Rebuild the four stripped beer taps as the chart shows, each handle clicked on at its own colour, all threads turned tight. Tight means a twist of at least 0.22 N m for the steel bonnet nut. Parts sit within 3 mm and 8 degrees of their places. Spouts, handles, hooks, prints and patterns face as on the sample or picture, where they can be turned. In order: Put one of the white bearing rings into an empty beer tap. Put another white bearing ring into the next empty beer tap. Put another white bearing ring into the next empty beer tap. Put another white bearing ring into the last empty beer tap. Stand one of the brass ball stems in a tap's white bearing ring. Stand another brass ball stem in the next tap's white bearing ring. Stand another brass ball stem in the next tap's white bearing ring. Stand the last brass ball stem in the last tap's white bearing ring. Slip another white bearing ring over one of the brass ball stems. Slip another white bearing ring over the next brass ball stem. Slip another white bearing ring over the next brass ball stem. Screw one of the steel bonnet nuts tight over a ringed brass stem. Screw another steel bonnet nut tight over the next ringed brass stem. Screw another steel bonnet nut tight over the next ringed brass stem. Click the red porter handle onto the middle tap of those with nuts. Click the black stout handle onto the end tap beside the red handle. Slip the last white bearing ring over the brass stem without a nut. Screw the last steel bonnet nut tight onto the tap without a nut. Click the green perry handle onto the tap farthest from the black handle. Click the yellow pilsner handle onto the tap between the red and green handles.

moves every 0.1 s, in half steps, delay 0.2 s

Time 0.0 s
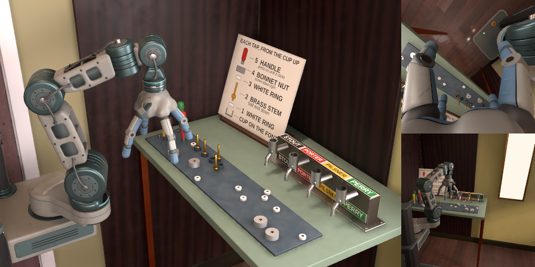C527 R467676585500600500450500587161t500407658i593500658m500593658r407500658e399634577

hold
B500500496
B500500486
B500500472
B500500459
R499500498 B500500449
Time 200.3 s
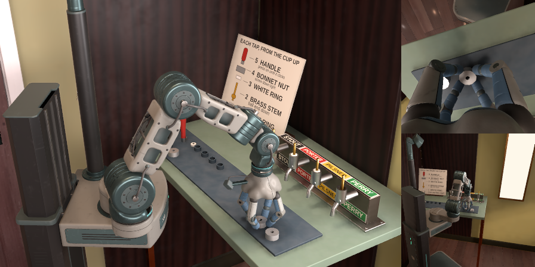C527 R537740584500600500552500585034t500473656i526500656m500526656r473500656e482632564

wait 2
R500492500
R500480500
R501462502500490500500
R503444503500472500500
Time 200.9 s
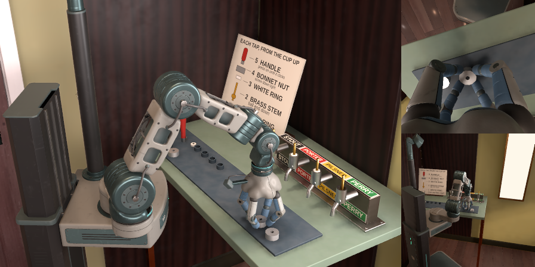C527 R537738584500600500552500585034t500473656i526500656m500526656r473500656e481631563

R506426511500446500500
R511412520498422501500
R518410529498408501500
R523416538500400500500
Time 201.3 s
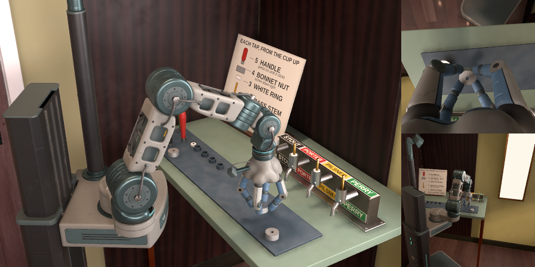C527 R539722586500600500517500599034t500473656i526500656m500526656r473500656e477628562

R526424545500398500500
R532432552498398501500
R535442556498398501500
R536452561500396500500
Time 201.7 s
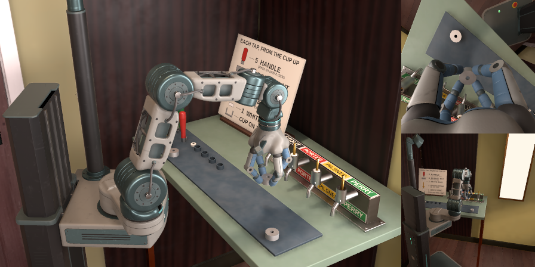C527 R544705595500600500444500583034t500473656i526500656m500526656r473500656e480627565

R537458565500396500500e546518538
R540464568500398500500
R543472573500398500500
R549480576500398500500
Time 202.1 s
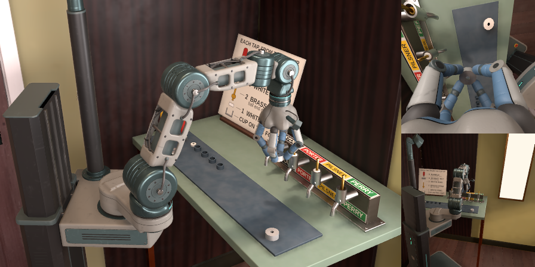C527 R551696607500600500404500529034t500473656i526500656m500526656r473500656e487629571

R547490580500402500500t500507497i487499494r513499494e564536557
R546500579502408499500i487499494r513499494e564540554
R541512567502422499500i487499494r513499494e561532546
R532524552502440499500i487499495r513499495e552524533
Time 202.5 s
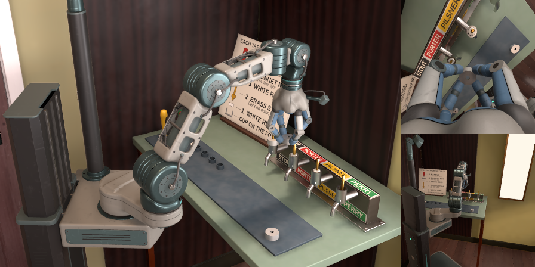C527 R562693626500600500414499449034t500473656i526500656m500526656r474500656e504636586

R521528532502462499500i487499495r513499495
R510524512502482499500i487499495r513499495
R501518502i487499494r514499494
Ri487499494m500488495r514499494
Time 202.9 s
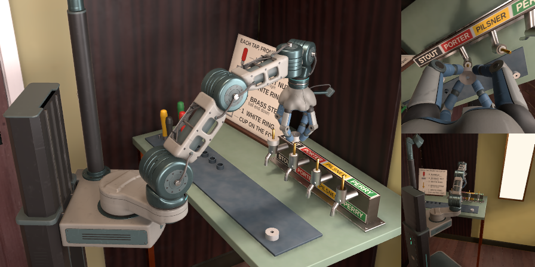C527 R567698634500600500435500424033t500473656i526500656m500525656r473500656e512642591

Ri487498494r514498494
Ri487498495r514498494
Ri487498495r514498494
R500502500i487498495r514498494
Ri487498494r514498494
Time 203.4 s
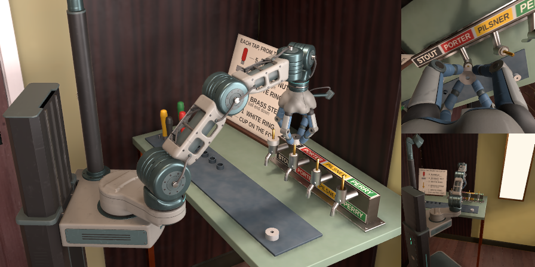C527 R567699634500600500435500424033t500473656i526500656m500525656r473500656e512643590

R500504500i487498494r514498494
R500508500i487498494r514498494
R499510498i487498494r514498494
R499508498i487498494r514498494e510506497
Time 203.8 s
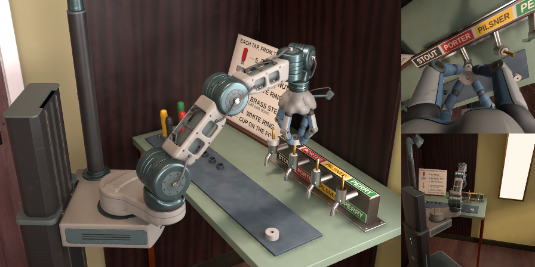C527 R567700634500600500435500424033t500473656i525500656m500525656r473500656e512644590

R500508500i487498494r514498494
R501510502i487498494r514498494
R500512500i487498494r514498494
R499508498i487498494r514498493
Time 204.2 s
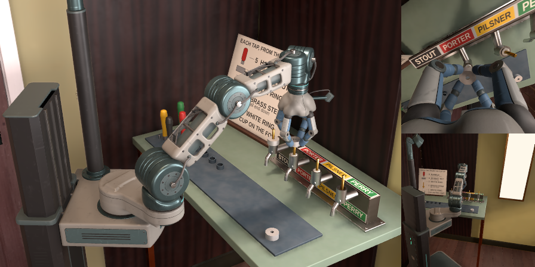C527 R567701634501600500435500424033t500473656i525500656m500525656r473500656e514646590

R500508497i487498494r514498493
R500510500i487498494r514498493
R498510501t500507498i487497494r514498494e514508501
R500510500i487497494r514497494e517508502
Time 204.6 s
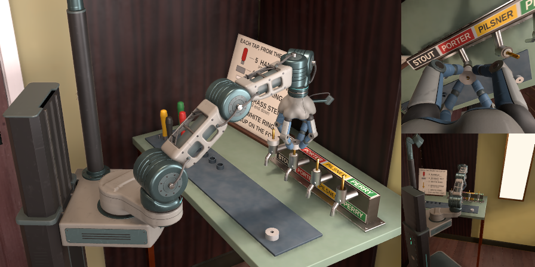C527 R567704634500600500434500425033t500473656i526500656m500525656r474500656e514648590

R502512499i487497494r514497494e507508499
R500510500t500507497i487497494r514497494
R499508498i487497494r514497494
R500512500i487497494r514497494
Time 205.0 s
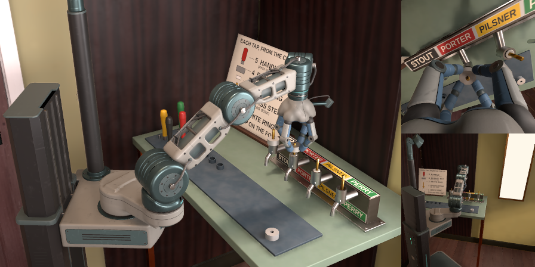C527 R567706634500600500435500424033t500473656i526500656m500525656r474500656e516650590

R500512500i487497494r514497494
R498510501i487497494m500489495r514497494
R500510500i487497494r514497494
R500510500i487497494r514497494
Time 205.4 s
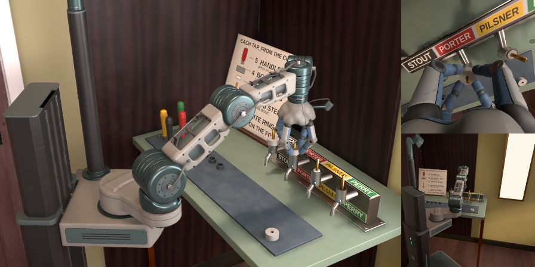C527 R567708634500600500434500424033t500473656i526500656m500525656r474500656e517653590

R500510500i487497494r514497494
R500510500i487497494r514497494
R500500500i487497494m500489496r514497494
Ri487497494m500490496r514497494
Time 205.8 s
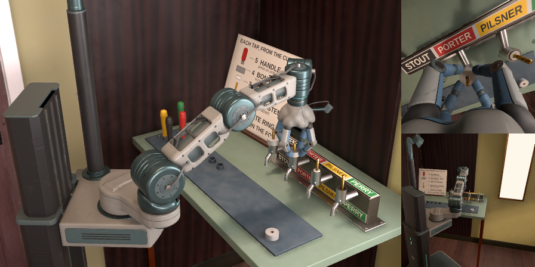C527 R567711634501600500435500424033t500473656i526500656m500525656r474500656e517655589

Ri487497494r514497494
Ri487497494r514497494
Ri487497494r514497494
Ri487497494r514497494
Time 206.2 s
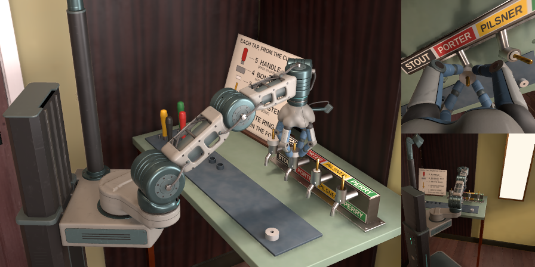C527 R567710634500600500435500424034t500473656i526500656m500525656r474500656e517655590

Ri487497494r514497494
Ri487497494r514497494
R503502500i487497494r514497494
R501502502t500508497i487497494r514497494
Ri487497494m500490496r514497494
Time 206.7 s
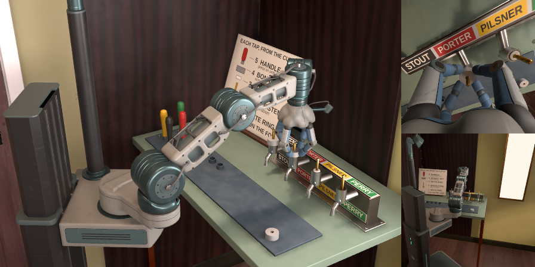C527 R567711634500600500435500424033t500473656i525500656m500525656r474500656e517655590

R498502501i486497494r514497494
R497502500i486497494r514497494
R496502498i486497494r514497494
Ri486497494r514497494
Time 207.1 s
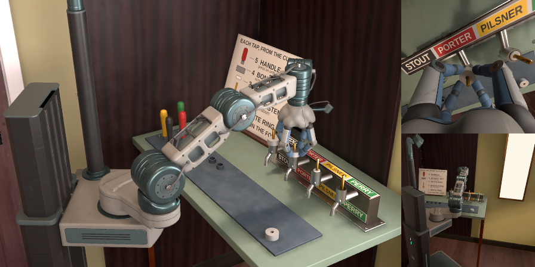C527 R567711634500600500434500424033t500473656i525500656m500525656r474500656e517655590

R500500497i487497494r514497494
Ri487497494r514497494
R502500499i487497494r514497494
R504500499i487497494r514497494
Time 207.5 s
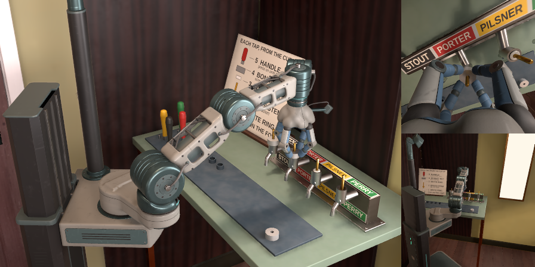C527 R567711634500600500435500424032t500474656i525500656m500525656r474500655e517655589

R504500502i487497494r514497494
Ri487497494r514497494
R501502502i487497494r514497493
R501504502i487497494r514497493
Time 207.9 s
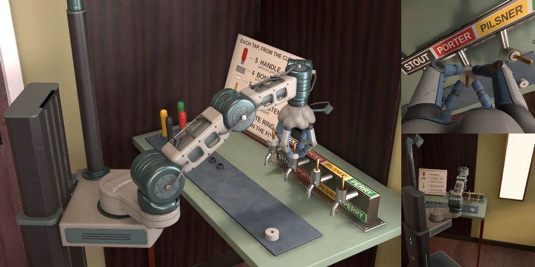C527 R567711634500600500435500424032t500474656i525500656m500525656r474500656e517655590

R501506502t500506498i487497495r514497494
R501508502i488497495r514497494
R500500500i488497495r514497494
R501500502i488497495r514497494
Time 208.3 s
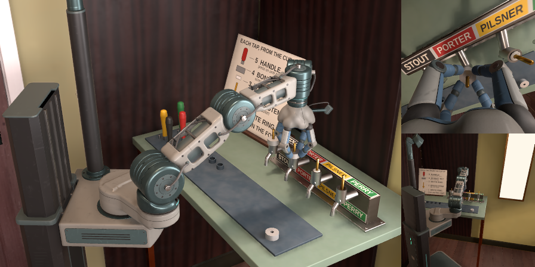C527 R567711634501600500435500424032t500474656i525500656m500525656r474500655e517656589

Ri487497495r514497494
Ri487497495r514497494
Ri487497495r514497494
Ri488497494r514497494
Ri488497494r514497494
R501502502500528500500i488497494r514497494
R501502502500572500500i488497494r514497493
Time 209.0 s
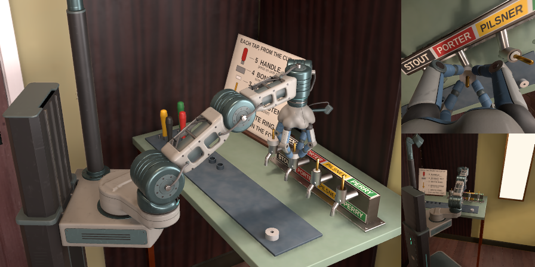C527 R567711634500600500434500424032t500474656i524500656m500525656r474500656e517655590

R501502502500600500500i488497495r514497494
R501502502500610500500i488497495r514497494
R503502500500610500500i488497495r514497494
R504502502500610500500i488497495r514497494
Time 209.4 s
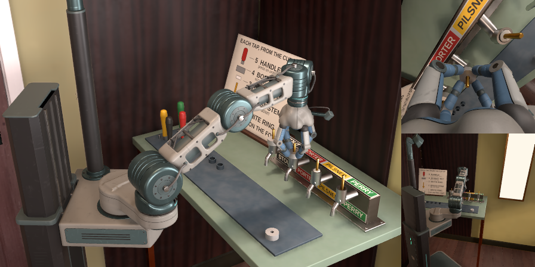C527 R567711634500600500402500480032t500474656i525500656m500525656r474500655e514655590

R503502500502610499500i487497495r514497494
R503502500502610499500i487497495m500489496r514497494
R503502500500610500500i487497494r514497494
R504502502500610500500i487497494r514497494e497512505
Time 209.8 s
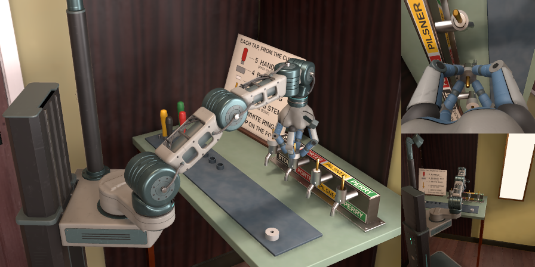C527 R567711634500600500413500549032t500475656i525500656m500525656r474500655e512655590

R503502500500610500500i487497494r514497494
R503502500500610500500i487497494r513497494
R503502500500610500500i487497494r513497494
R503502500500610500500i487497494r513497494e509522495
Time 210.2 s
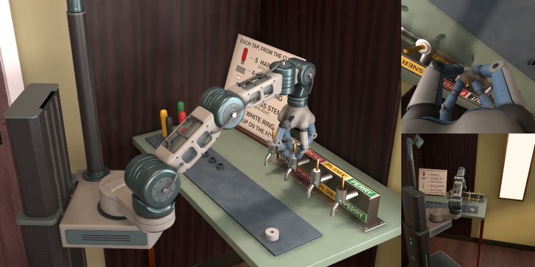C527 R567711634500600500476500597032t500474656i525500656m500525656r475500655e510654591

R503502500500610500500i487497494r513497494
R502504499500612500500i487497494r513497494
R502502499500610500500i486497494r513497494e503504495
R502504499500608500500i487497494r513497494
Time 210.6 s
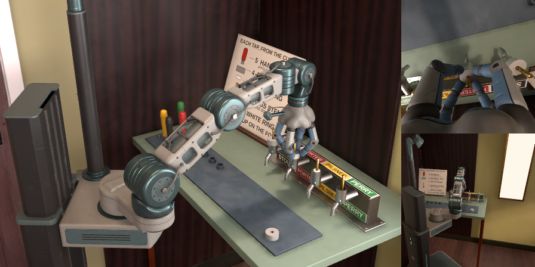C527 R567711634500600500554500584032t500474656i525500656m500525656r475500655e510655592

R502504499500608500500i487497494r513497494
R502502499500610500500i487497494r513497494e503504495
R502504499500610500500i487497494r513497494
R502504499500610500500i487496495r513497494e503502495
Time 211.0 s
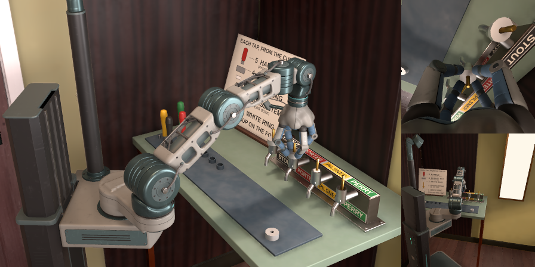C527 R567711634500600500598500518032t500474656i525500656m500525656r474500655e510655592

R500502500500608500500i487496494r513496494
R500504500500608500500i487496495r513496495e502500496
R500504500500608500500i487496495r513496494
R501504502500608500500i487496494r513496494e498502501
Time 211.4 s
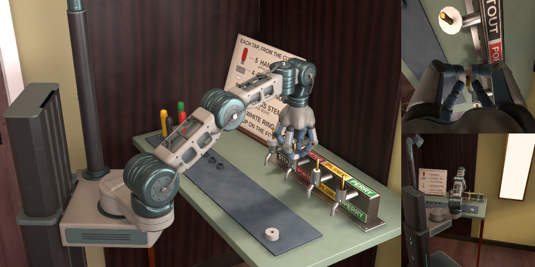C527 R567711634500600500580500441032t500474656i525500656m500525656r475500655e510655591

R501502502500610500500i488496495r513496494e502508499
R501504502500610500500i488496495r513496494
R501504502500608500500i488496495r514496494
R501502502500608500500i488496495r514496494
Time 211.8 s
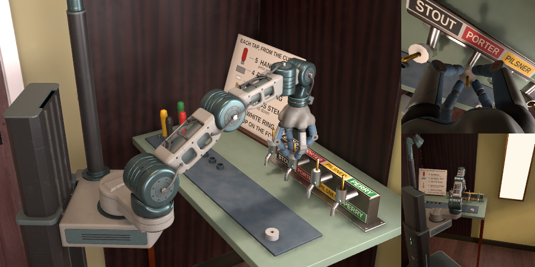C527 R567712634500600500501500400032t500474656i524500656m500525656r474500655e510655591

R501504502500608500500i488496495r514496494
R501504502500608497500i488496495r514496494e493494526
R501504502499608498500i488496495r514496494e503492539
R503504500499608498500i488496495r514496494
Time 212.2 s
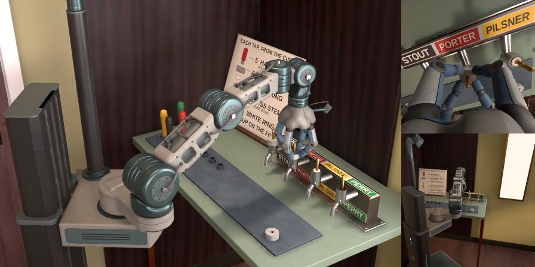C527 R567712634499600500436500424032t500474656i524500656m500525656r474500655e509657594

R503504500497580500500i488496495r514496494e512498537
R501504502497538500500i488496495r513496494
Ri488496495r514496494
Ri487496494m500489495r513496494
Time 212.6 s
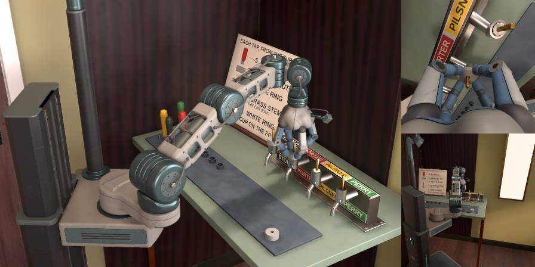C527 R567712634500600500402500480032t500475656i525500656m500525656r475500655e511656602

R500500500500500500500i487496494r513496494
Ri487496494r513496494
Ri488496495r513496494
Ri488496495r513496494
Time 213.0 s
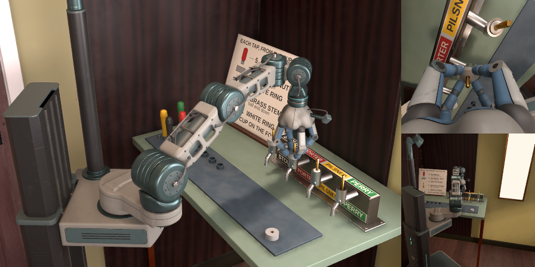C527 R567712634500600500402500481032t500475656i525500656m500525656r475500655e511655602

Ri488496495r513496494
Rt500503499i493498497m500494498r507498497
Rt500501500i499500500m500499500r501500500
Rt500498500i502500500m500502500r498500500
Rt500498500i502500500m500502500r498500500
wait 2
R501502502500478500500
R503502500500436500500r501500500
R503502500500404500500
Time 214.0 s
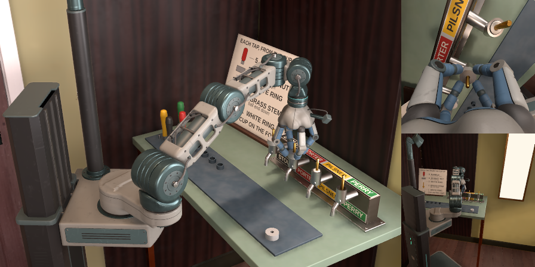C527 R567712634500600500402500479037t500472656i527500656m500527657r472500656e511655602

R500502500500392500500
R500500500502392499500m500499499
R502500499503392500500
R502500499501392502500m500499499
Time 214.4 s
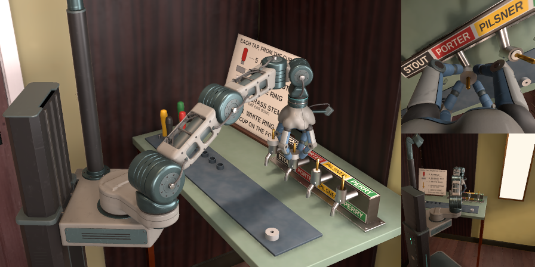C527 R567712634500600499439499420038t500472656i528500656m500529657r472500656e509655599

R500500500500392500500r502500499
R502500499502394499500
R500498500503394500500
R502498499501392502500m500499500
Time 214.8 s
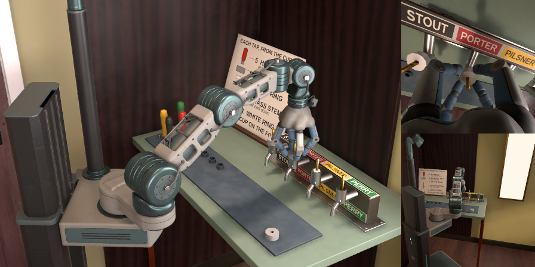C527 R567712634500600499527499404038t500472656i528500656m500528656r472500656e509655594

R502500499500392500500
R502498499500394500500r503500499
R501500502500398500500
R500502503500400500500r501500499
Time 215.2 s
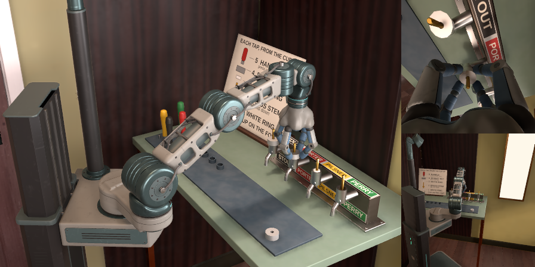C527 R568712634500600500583500444037t500472656i528500656m500528656r473500655e510656592

R501502502500398500500e500490497
R502502499501394502500t500501499r502500499
R500502500500392500500
R500500500500392500500r501500500
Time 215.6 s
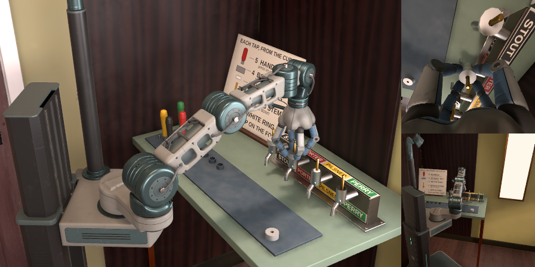C527 R568712634500600500596500528038t500471656i528500656m500528656r473500655e512656590

R500502500500392500500
R501500502500392500500
R500500500498394501500t500502500i498500499
R500500500498394501500
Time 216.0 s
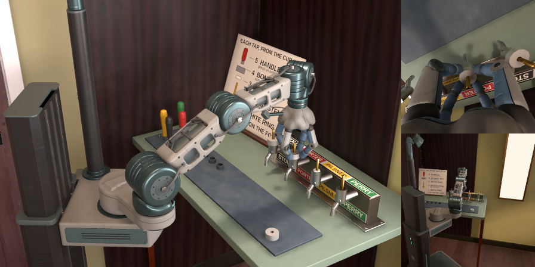C527 R568713634500600500553500585037t500471656i529500656m500528656r473500655e514657589

R500502500500392500500t500501500r500500501
R500500500501392502500
R500500500498392501500i497500499
R500502500498392501500
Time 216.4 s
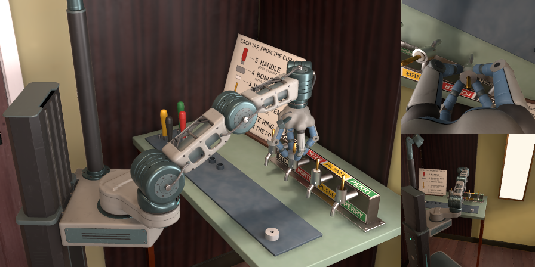C527 R568712634501600500475500597037t500472656i529500656m500528656r473500655e518657590

R500502500500392500500e511500504
R500500500500394500500t500499500i497500499r500500499
R502500499500394500500e504500502
R503502500500392500500e499500498
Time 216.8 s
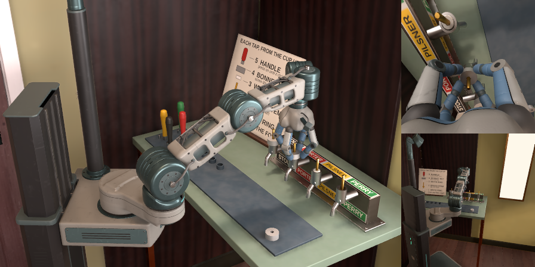C527 R567712634500600500408500539037t500472656i528500656m500528656r472500656e523656592

R500500500500392500500e496500498
R500500500500392500500i497500499e500500500
R500500500500392500500e499500498
R500500500500404500500m500498499
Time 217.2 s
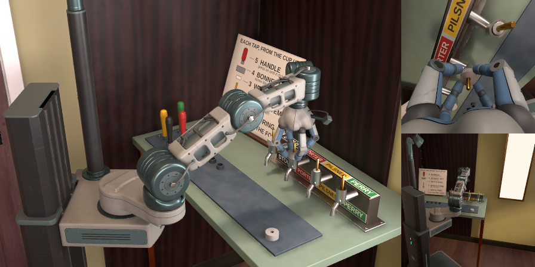C527 R568713634500600500405500470039t500471656i527500656m500529657r472500655e523656591

R500500500500444500500m500497499r502500500e501500502
hold
hold
hold
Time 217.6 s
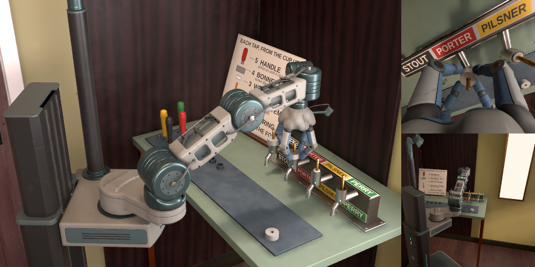C527 R568713634500600500435500424038t500471656i527500656m500529656r472500656e523656592

R500500500t500501502i503500501m500502501r497500501
Ri504500502m500503501
Rt500502501r497500501
Rt500504500r498500501
Rt500502499i497500499m500496499r503500499
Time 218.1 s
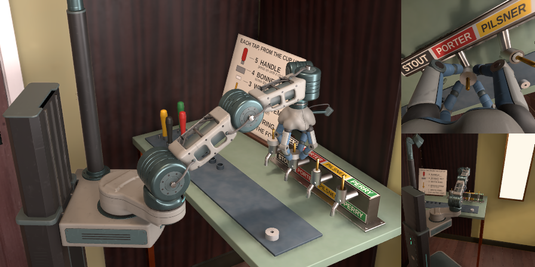C527 R568713634500600500434500424039t500472657i528500656m500529657r470500657e523656591

Rt500505498i491500497m500490497r509500497
Rt500508496i485500494m500484494r515500494
Rt500510496i485500494m500484494r515500494
Ri488500495r513500495
Rt500507498i492500497m500489496r509500497
